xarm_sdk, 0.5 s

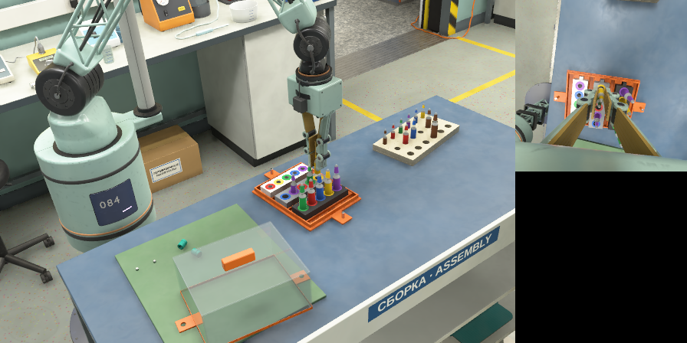R 484 478 95, 0 0 -100, 99 10 0, 15. Base. Camera 1498 -285 930, -72 41 -56, 54 83 -9
arm.set_servo_cartesian([484.0, 477.7, 94.6, 179.8, 0.0, 96.0])
arm.set_gripper_position(72)
base.move(0.0, 0.0, 0.0)

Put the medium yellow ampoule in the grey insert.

arm.set_servo_cartesian([484.8, 477.2, 87.7, 179.8, 0.0, 95.9])
arm.set_gripper_position(54)
